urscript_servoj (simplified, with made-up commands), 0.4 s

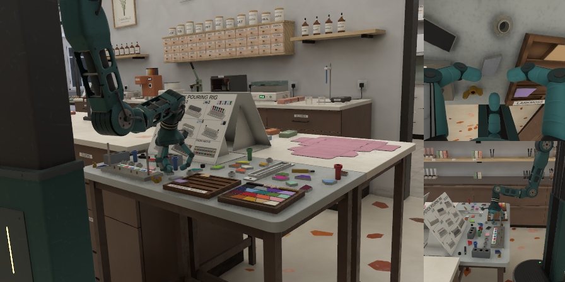R joints 3 6 96 26 -86 122, 431 7 31, -9 -14 -99, -54 -82 17, 43, tips 0 -30 137, 26 15 136, -26 15 136. Torso joints 811. Base. Camera -617 -717 362, 86 47 -18, 47 -88 -5
servoj([0.0562, 0.1061, 1.6758, 0.4535, -1.5033, 2.1279])
rq_move(180)
set_thumb([0.000, -0.030, 0.137])
set_index([0.026, 0.015, 0.136])
set_middle([-0.026, 0.015, 0.136])
set_torso([0.811])
set_base([0.000, 0.000, 0.0000])

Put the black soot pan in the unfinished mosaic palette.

servoj([-0.0533, 0.4875, 1.0681, 0.5574, -1.7122, 1.7493])
rq_move(181)
